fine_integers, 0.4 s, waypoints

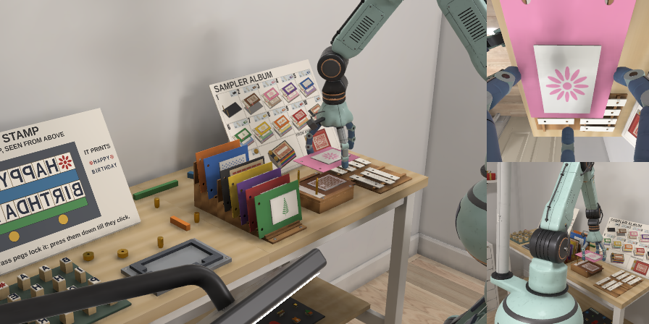R 409 44 116, -2 -12 -99, 75 -66 6, 114, tips 0 -68 147, 58 33 147, -52 30 148. Base. Camera -405 1675 821, 52 -77 -38, -82 -57 1
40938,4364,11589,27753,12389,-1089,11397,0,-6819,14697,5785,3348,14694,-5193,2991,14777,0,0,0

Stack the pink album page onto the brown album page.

41113,5226,10522,27560,12440,-1297,9956,0,-6348,14773,5271,2756,14793,-5157,3040,14780,1,21,-4
